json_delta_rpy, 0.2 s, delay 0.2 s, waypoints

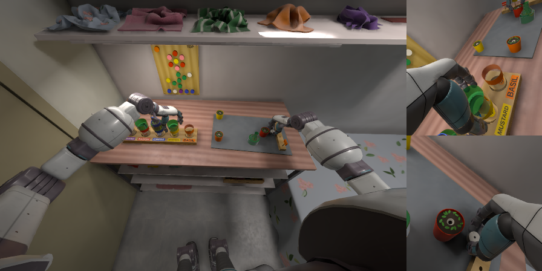R 630 -568 28, 0 0 -100, 100 -9 0, 21, tips 21 38 153, 33 78 155, 9 79 154. L 696 91 122, 0 0 -100, -60 80 0, 80, tips 22 -8 153, 34 -108 155, 9 -108 154. Base. Head -8 53. Camera 122 -11 746, 60 -9 -80, -15 -99 0

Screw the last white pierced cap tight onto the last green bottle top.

{"right": {"position": {"x": -8.4, "y": 11.4, "z": 50.0}, "rotation": {"roll": -0.1, "pitch": 0.0, "yaw": 7.2}, "grip": 0.05, "thumb": {"thumb_x": 2.3, "thumb_y": 21.4, "thumb_z": -7.4}, "index": {"index_x": -1.0, "index_y": -9.7, "index_z": -3.6}, "middle": {"middle_x": -0.7, "middle_y": -9.5, "middle_z": -3.9}}, "left": {"position": {"x": 0.0, "y": 0.0, "z": 6.0}, "rotation": {"roll": 0.5, "pitch": 0.0, "yaw": 0.0}, "grip": 0.68, "thumb": {"thumb_x": 0.1, "thumb_y": 0.8, "thumb_z": 0.0}, "index": {"index_x": 0.0, "index_y": -0.3, "index_z": 0.0}, "middle": {"middle_x": 0.0, "middle_y": -0.4, "middle_z": 0.9}}, "base": {"forward": -0.3, "left": -0.1, "turn_left": 0.0}, "head": {"pan": 0.9, "tilt": 0.1}}
